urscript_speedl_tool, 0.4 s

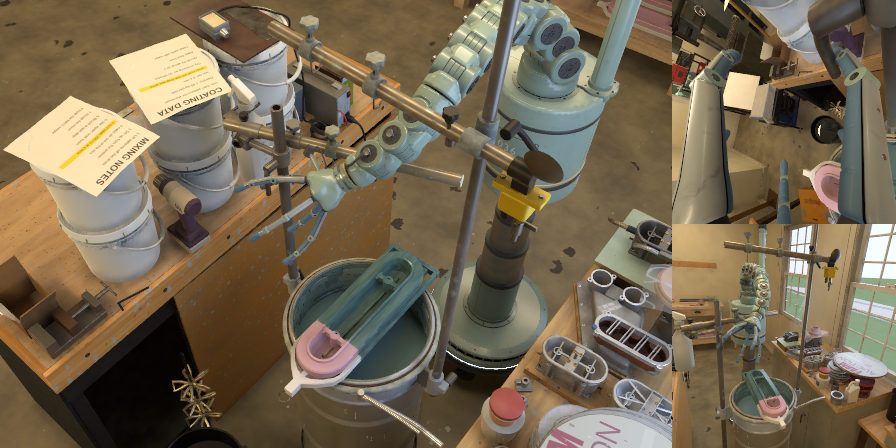R -172 1183 1011, -84 54 -11, 55 81 -21, 182, tips 0 -100 191, 98 -32 190, 59 81 192, -59 81 192, -95 -31 192. Camera 1525, -1 76 65, 100 2 0

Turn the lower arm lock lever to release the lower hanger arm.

speedl(in_tool([-0.030, 0.005, -0.033, -0.07, 0.01, 0.04]), a=5)
rq_move(0)
set_thumb([0.000, 0.000, 0.000])
set_index([-0.007, 0.003, 0.000])
set_middle([0.000, 0.000, 0.000])
set_ring([0.000, 0.000, 0.000])
set_little([0.000, 0.000, 0.000])
